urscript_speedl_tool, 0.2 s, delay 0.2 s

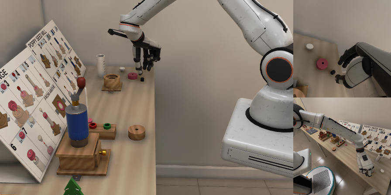R -3 537 1375, 3 100 6, 52 -7 85, 37, tips 21 37 177, 34 96 178, 9 96 178, -14 57 94, -31 56 84. Base. Camera 606, 1 45 89, 100 -2 0

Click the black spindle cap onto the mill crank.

speedl(in_tool([0.025, -0.005, 0.089, -0.04, -0.02, 0.04]), a=5)
rq_move(210)
set_thumb([0.005, 0.030, -0.010])
set_index([-0.005, -0.002, -0.005])
set_middle([-0.005, 0.000, -0.005])
set_ring([0.000, -0.002, -0.012])
set_little([0.003, 0.000, -0.011])
set_base([0.000, 0.000, 0.00])
